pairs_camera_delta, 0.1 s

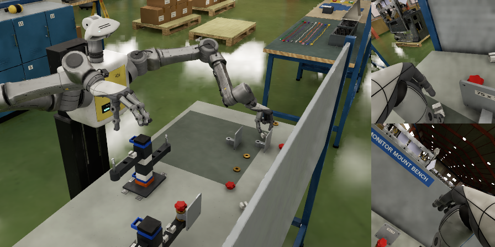R -157 -2 1017, 34 92 20, 77 -15 -61, 104, tips 9 -10 133, 25 112 135, 6 113 135, -11 113 131. L 398 28 1745, 10 96 28, -92 20 -34, 23, tips 14 -24 134, 17 -78 136, 7 -47 80, -11 -43 72. Base. Camera 940, 1 -87 -50

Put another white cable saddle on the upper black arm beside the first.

R: rotation rx=+0.1 ry=+0.0 rz=-0.1 thumb thumb_x=+0 thumb_y=+0 thumb_z=+0 index index_x=+0 index_y=+0 index_z=+0 middle middle_x=+0 middle_y=+0 middle_z=+0 ring ring_x=+0 ring_y=+0 ring_z=+0 | L: position x=-2 y=+5 z=+4 grip=+1 thumb thumb_x=+0 thumb_y=+0 thumb_z=+0 index index_x=+0 index_y=+0 index_z=+0 middle middle_x=+0 middle_y=+0 middle_z=+0 ring ring_x=+0 ring_y=+0 ring_z=+0 | base forward=+0 left=+0 turn_left=+0.0
